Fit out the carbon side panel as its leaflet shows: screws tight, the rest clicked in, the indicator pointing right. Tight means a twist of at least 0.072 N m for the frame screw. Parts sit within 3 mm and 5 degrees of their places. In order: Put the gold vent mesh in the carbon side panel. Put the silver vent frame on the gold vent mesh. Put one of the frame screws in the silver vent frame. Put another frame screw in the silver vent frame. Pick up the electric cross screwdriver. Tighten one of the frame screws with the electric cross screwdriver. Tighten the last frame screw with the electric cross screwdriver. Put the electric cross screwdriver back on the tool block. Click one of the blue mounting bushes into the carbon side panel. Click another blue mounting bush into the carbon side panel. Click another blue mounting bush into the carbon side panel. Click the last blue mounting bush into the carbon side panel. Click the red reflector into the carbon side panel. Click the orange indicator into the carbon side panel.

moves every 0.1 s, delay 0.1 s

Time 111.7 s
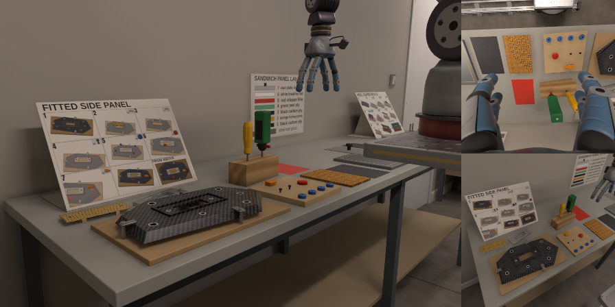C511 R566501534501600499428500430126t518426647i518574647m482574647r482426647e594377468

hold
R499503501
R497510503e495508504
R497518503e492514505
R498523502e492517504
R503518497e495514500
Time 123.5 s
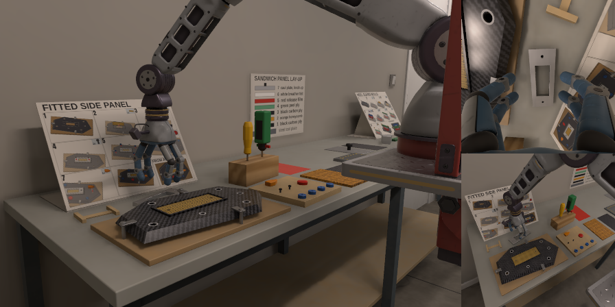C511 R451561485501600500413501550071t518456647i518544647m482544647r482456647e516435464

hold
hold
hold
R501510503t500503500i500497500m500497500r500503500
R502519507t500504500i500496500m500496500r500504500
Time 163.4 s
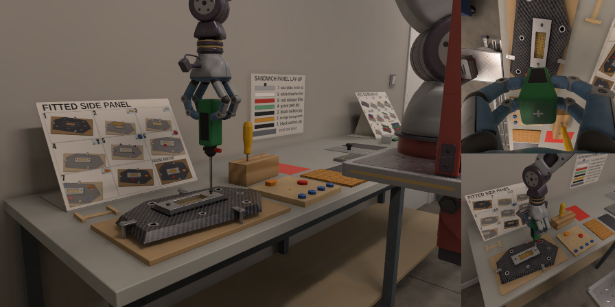C511 R487520461501600500422501562036t518474630i518526630m482526630r482475630e553391446

R501508500
hold
hold
R501508499
hold
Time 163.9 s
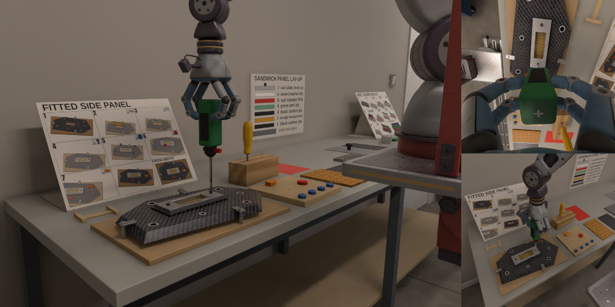C511 R488520461501600500422501562036t518474630i518526630m482526630r482475630e553391446

R501508500
R501508500
hold
R501508499
hold
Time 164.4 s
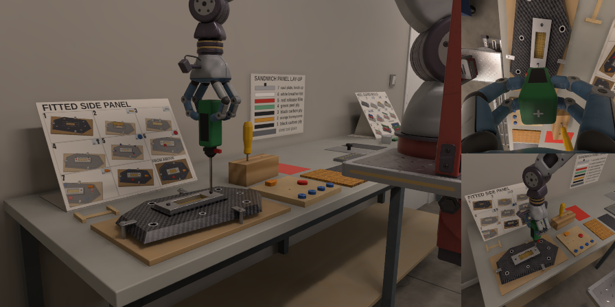C511 R488520461501600500422501562036t518474630i518526630m482526630r482475630e553391446

R501508500
R501508500
hold
R501508500
hold
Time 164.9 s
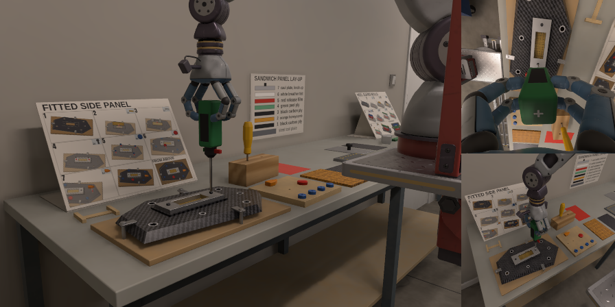C511 R488520461501600500421501562036t518474630i518526630m482526630r482475630e553391446

R501508499
R501508499
hold
R501508500
hold
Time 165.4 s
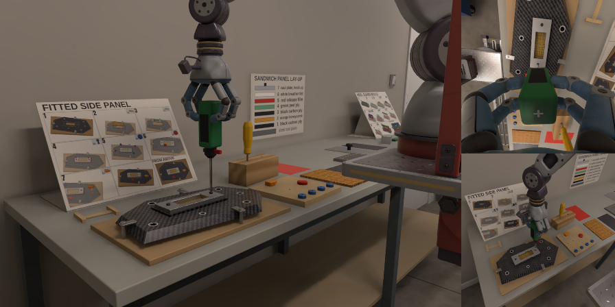C511 R488521461501600500421501562036t518474630i518526630m482526630r482475630e553392446

R501508500
hold
hold
hold
hold
